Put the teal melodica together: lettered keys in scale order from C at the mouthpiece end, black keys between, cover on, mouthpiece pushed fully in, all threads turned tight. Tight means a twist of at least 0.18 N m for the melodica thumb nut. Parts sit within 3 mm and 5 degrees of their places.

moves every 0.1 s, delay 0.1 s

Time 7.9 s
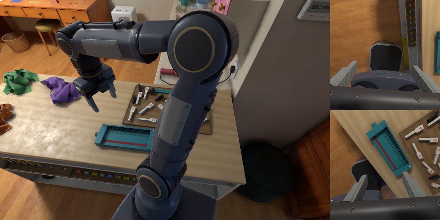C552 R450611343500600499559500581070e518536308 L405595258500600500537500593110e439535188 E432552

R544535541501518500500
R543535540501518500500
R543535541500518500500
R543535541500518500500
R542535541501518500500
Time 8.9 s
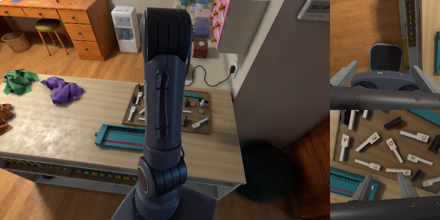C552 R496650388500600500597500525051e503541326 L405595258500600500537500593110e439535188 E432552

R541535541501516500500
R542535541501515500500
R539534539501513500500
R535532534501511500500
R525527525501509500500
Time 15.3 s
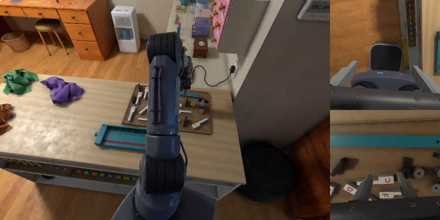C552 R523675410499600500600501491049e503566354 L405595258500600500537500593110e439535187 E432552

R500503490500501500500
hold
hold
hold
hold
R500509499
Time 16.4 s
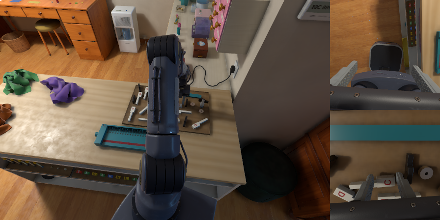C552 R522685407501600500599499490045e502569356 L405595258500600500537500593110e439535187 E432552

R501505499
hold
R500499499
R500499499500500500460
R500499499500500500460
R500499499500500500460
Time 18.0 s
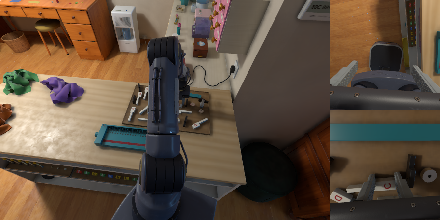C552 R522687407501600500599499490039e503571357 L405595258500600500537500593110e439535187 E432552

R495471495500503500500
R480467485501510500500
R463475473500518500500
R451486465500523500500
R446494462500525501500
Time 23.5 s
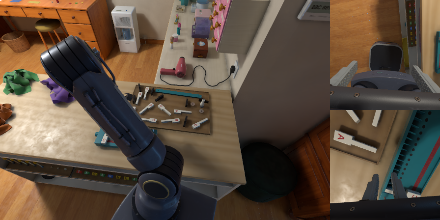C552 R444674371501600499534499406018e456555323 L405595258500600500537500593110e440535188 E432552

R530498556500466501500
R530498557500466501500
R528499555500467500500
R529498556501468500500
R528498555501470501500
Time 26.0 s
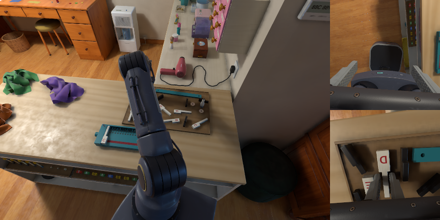C552 R472687427500600500599500485018e478586361 L405595258500600500537500593110e439535187 E432552

hold
hold
hold
hold
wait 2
R500485497500496500500
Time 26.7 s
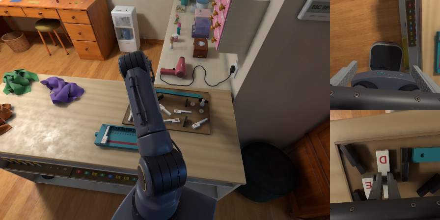C552 R472687427500600501599500485009e478586361 L405595258500600500537500593110e439535187 E432552

R498472494500491500500
R491468482500477500500
R485474468500463500500
R481484461500455500500
R480493459500452500500
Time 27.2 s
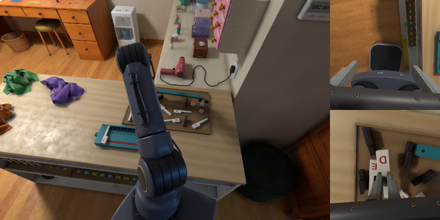C552 R469677421500600501599500516009e479574355 L405595258500600500537500593110e439535187 E432552

R481499460499453499500
R481499461500453499500
R482499462500453500500
R483499463500453500500
R483499465500454500500
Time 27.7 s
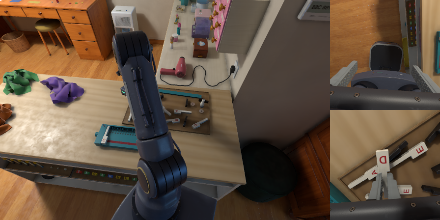C552 R459675400500600501552500585009e481562348 L405595258500600500537500593110e439535188 E432552

R483499465500454500500
R482499463499453500500
R483499464499453500500
R482499463500453500500
R482499463500453500500
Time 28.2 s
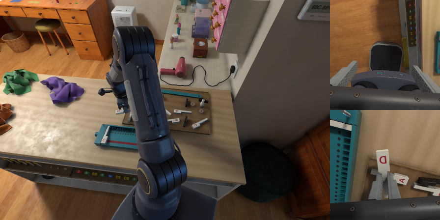C552 R450675384500600500480500598009e483557344 L405595258500600500537500593110e439535188 E432552

R481499461500453500500
R481499460500454500500
R480499458500455500500
R480501460500459500500
R485506468500469500500
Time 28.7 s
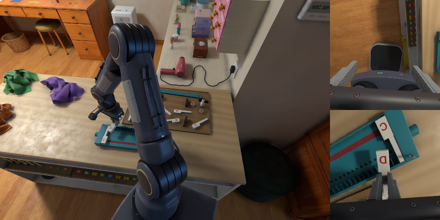C552 R439675363500600500409500542009e482555341 L405595258500600500537500593110e439535188 E432552

R490510478499481500500
R495508488499491501500
R499503496500497501500
hold
hold
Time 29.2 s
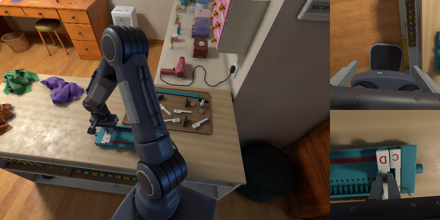C552 R434679353500600499401500510009e479556341 L405595258500600500537500593110e440535188 E432552

R500502500
R500504500501501499500
R501506500
R501506500
R500506500
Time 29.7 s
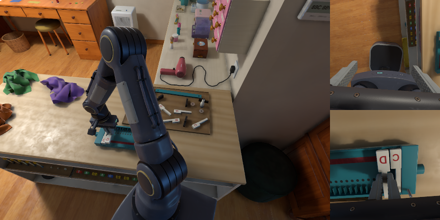C552 R434680353501600500401501511009e477557342 L405595258500600500537500593110e440535188 E432552

R500505501500501500500
R500506500500502500500
R500506499
R500504499501501500500
hold
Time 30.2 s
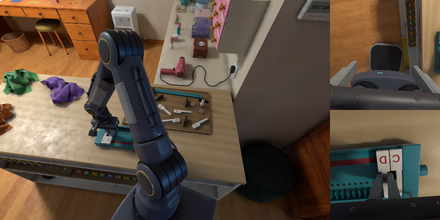C552 R434684353501600500401501513009e475559343 L405595258500600500537500593110e440535188 E432552

hold
R501500499500500500510
R501500499500500500507
hold
hold
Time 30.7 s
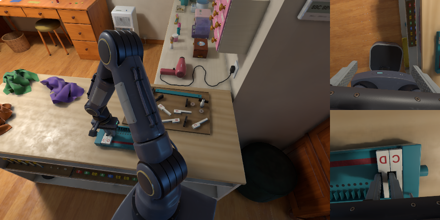C552 R434684353501600500401501513019e475559343 L405595258500600500537500593110e440535188 E432552

hold
hold
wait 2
R502484501500501500500
R505470505500504500500
R518467519501509500500
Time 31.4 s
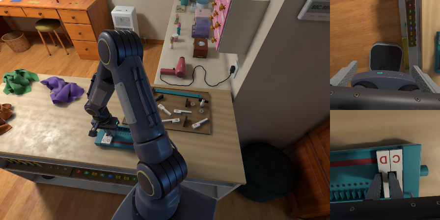C552 R435683353501600500401501513016e476558342 L405595258500600500537500593110e440535187 E432552

R533477534500514500504
R544487547500519500500
R547495550500520500500
R548498550500521500500
R548498550500521500500
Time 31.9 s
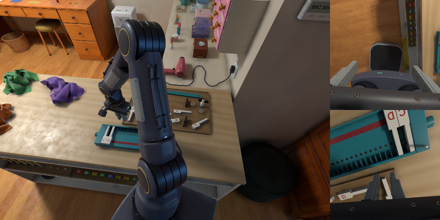C552 R451672371501600500408501538020e490553341 L405595258500600500537500593110e439535188 E432552

R544499547501519500500
R539502541501515500500
R529507530501510500500
R519511518500506500500
R509508508
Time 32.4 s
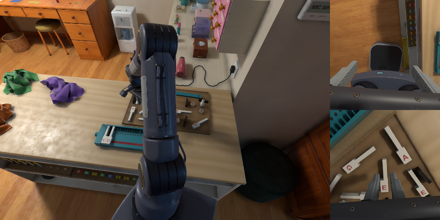C552 R471673394500600500423500564020e498558347 L405595258500600500537500593110e439535187 E432552

R503502502
R501499500501500500500
hold
R500501499
R499509498
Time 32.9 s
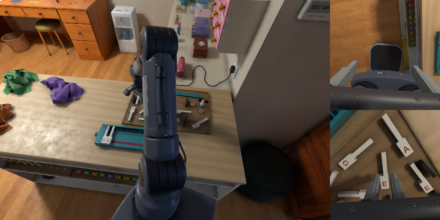C552 R474676397500600500425500566020e498560349 L405595258500600500537500593110e439535188 E432552

R499518498
R500522498
R500519499
R500514499
R500510499
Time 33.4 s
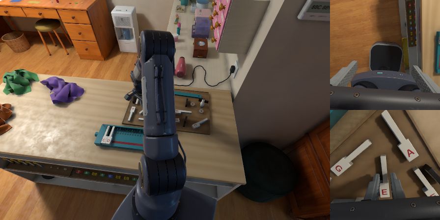C552 R474683396500600500425500566020e496564352 L405595258500600500537500593110e439535187 E432552

R501504499
hold
hold
R500499499500501500480
hold
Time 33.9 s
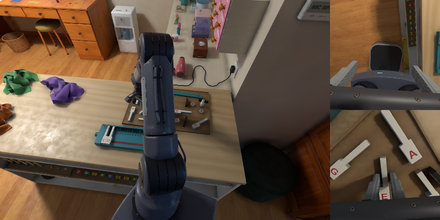C552 R474687396500600500425500566020e496566354 L405595258500600500537500593110e439535187 E432552

hold
hold
hold
hold
R500486498500503500500
R498473495500509500500
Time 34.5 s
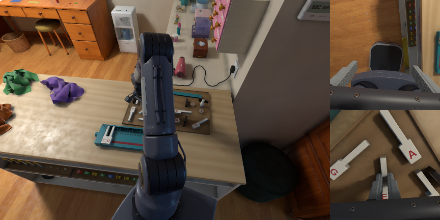C552 R473687396501600500426500567009e496566354 L405595258500600500537500593110e439535187 E432552

R492469487501523501500
R485474477500537500500
R480484472500545500500
R479493470500547500500
R480499471500547500500
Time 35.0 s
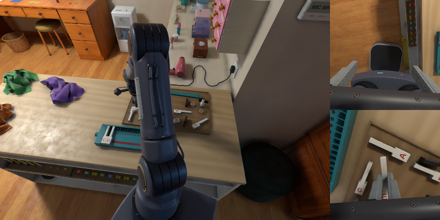C552 R468675389500600501464499593009e492556345 L405595258500600500537500593110e439535188 E432552

R481499473500546500500
R481499473500546500500
R481499472500547501500e476493484
R481499473500546501500
R481499472500547500500
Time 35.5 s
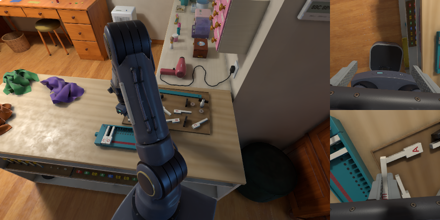C552 R458675375500600501545499589009e481552337 L405595258500600500537500593110e439535188 E432552

R481499472499546500500
R480500470500546500500
R478500469500546500500
R478502469500544500500
R482506474500535501500
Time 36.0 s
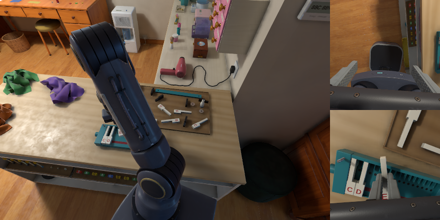C552 R446676359500600500598500519009e469549327 L405595258500600500537500593110e440535188 E432552

R488510481500523501500
R495507491500511500500
R499503496500504500500
hold
hold
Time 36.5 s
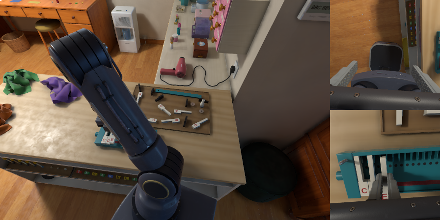C552 R441679352500600500599500490009e461551322 L405595258500600500537500593110e440535188 E432552

R500501500
R500504500
R500506500
R501506500
R501505501500501501500
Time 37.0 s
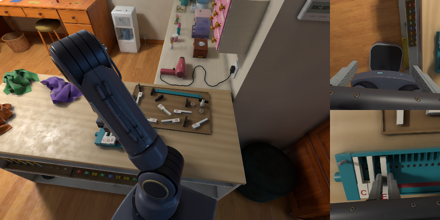C552 R441681352500600500599500490009e460552323 L405595258500600500537500593110e440535188 E432552

R501505501
R500506500500502500500
R500506499
hold
hold
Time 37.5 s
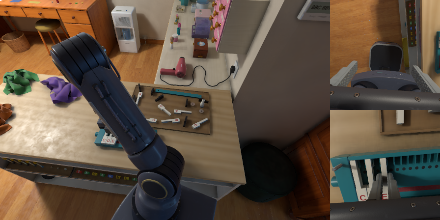C552 R441684353500600500599500488009e458554325 L405595258500600500537500593110e440535188 E432552

R500500499
hold
R500500499500501500510
R500500499500501500507
hold
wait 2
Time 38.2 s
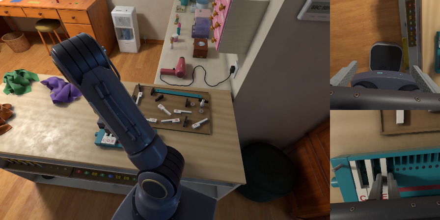C552 R441684353500600500599500487009e458554325 L405595258500600500537500593110e440535188 E432552

hold
hold
hold
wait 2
R501486501501501500500
R503473505501504500500
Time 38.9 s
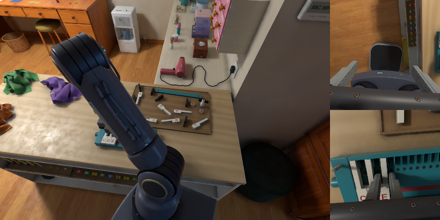C552 R441684353500600500599500487016e458554325 L405595258500600500537500593110e440535188 E432552

R508469519500514500500
R514474536500524500534
R519484550500531500500
R521494557500535500500
R522500558500538500500
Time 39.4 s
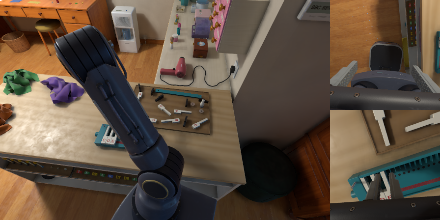C552 R446672366500600500591500458016e463550324 L405595258500600500537500593110e439535188 E432552

R523500559500540500500
R522499558500540500500
R522499559501540500500
R522499559501538500500
R522499557501536500500
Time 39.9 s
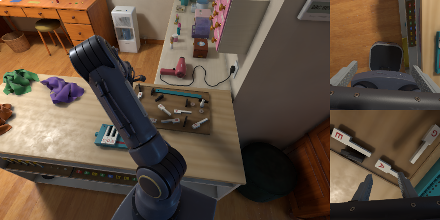C552 R457672397500600500542499409050e460563337 L405595258500600500537500593110e440535187 E432552

R521500553501532500500
R517502545501525501500
R512506532501517501500
R507510520501510500500
R503508509
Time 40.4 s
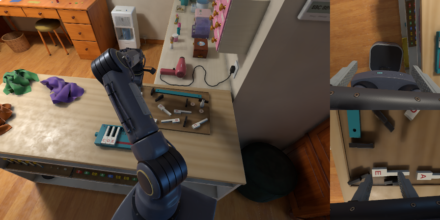C552 R466673421500600500494500400050e462580352 L405595258500600500537500593110e440535187 E432552

hold
hold
hold
R500509499
R500518498
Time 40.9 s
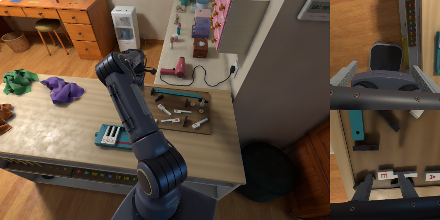C552 R467676425500600500488500401050e463584354 L405595258500600500537500593110e440535187 E432552

R500522498
R500518499
R500514499
R501510499
hold
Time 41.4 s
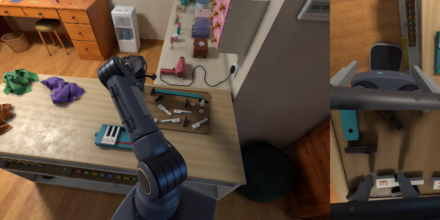C552 R467686425500600500488500401050e462589356 L405595258500600500537500593110e440535187 E432552

hold
R500499499
R500499499500501501460
R500499499500501501460
R500499499500500500460
hold
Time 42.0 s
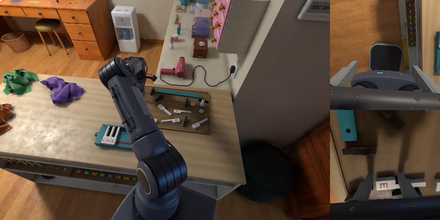C552 R467687425499600500487500401050e463590356 L405595258500600500537500593110e440535187 E432552

R501499499500500500461
hold
hold
R500499498
hold
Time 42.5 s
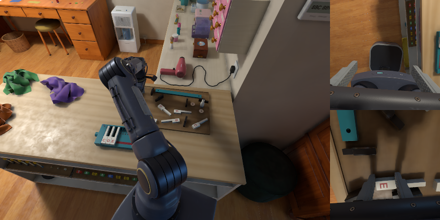C552 R467687425499600500487500401039e463590356 L405595258500600500537500593110e440535187 E432552

hold
hold
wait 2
R501483497500495500500
R501469492500489500500
R503466475501473500500e498461481
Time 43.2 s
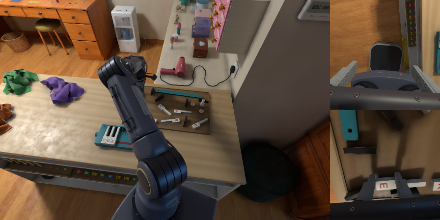C552 R467683424499600500492500400039e463589355 L405595258500600500537500593110e440535187 E432552

R505476457500459500500
R505486449500451499500
R505494449500450499500
R506499450499448499500
R505500452499449500500
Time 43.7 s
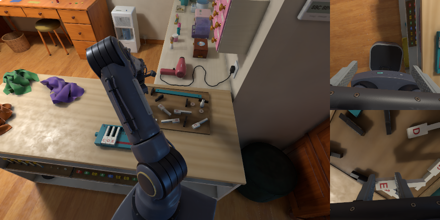C552 R469675402500600501563501422039e465566344 L405595258500600500537500593110e440535188 E432552

R505499453499448500500
R505499454500450500500
R505499454500449500500
R504499455500449499500
R505499454500448499500
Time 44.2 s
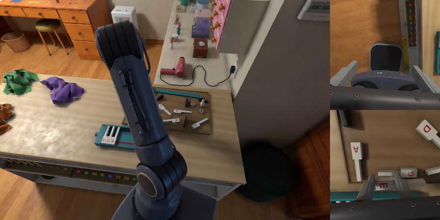C552 R471675381499600500600501494039e477552336 L405595258500600500537500593110e439535188 E432552

R505499453499450500500
R505499451499450500500
R505499449500449500500
R505500449500451500500
R505501450500455499500
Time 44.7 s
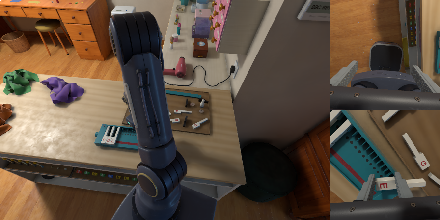C552 R473675354500600500557500582039e488545329 L405595258500600500537500593110e439535188 E432552

R504506459500466499500
R503510472500478500500
R502508485499489500500
hold
hold
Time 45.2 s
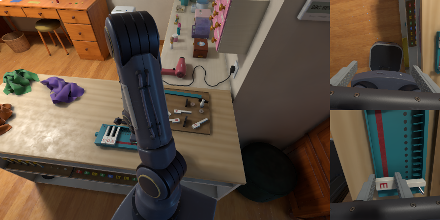C552 R475679339500600500515500599039e487543327 L405595258500600500537500593110e439535188 E432552

hold
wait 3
R501500500
hold
hold
hold
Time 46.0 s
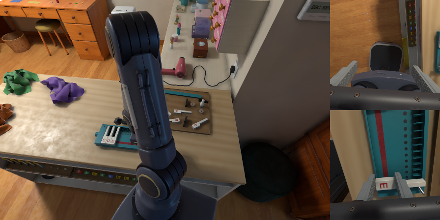C552 R475679339500600500515500599039e487544328 L405595258500600500537500593110e439535188 E432552

R501502499
R502504499
R501505499
R501506500
R501506500501499500500
R502506500501498500500
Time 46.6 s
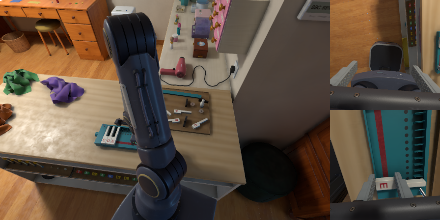C552 R475681339501600500515500599039e484545330 L405595258500600500537500593110e439535188 E432552

R502506499
R502506499500499500500
R501503499
R500501499500499500500
hold
